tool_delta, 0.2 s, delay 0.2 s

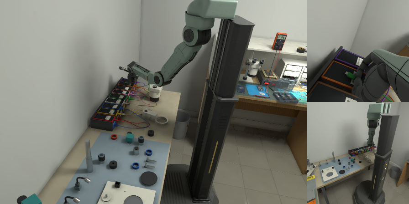R -147 904 1775, -23 97 6, 29 0 96, 0, tips 22 45 129, 27 62 131, 8 52 78, -14 50 70. Base. Camera 1745, 3 52 86, 100 -6 0

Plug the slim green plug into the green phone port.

R473450486500498497500t500505498i499495497m500502498r500501498 B500500500
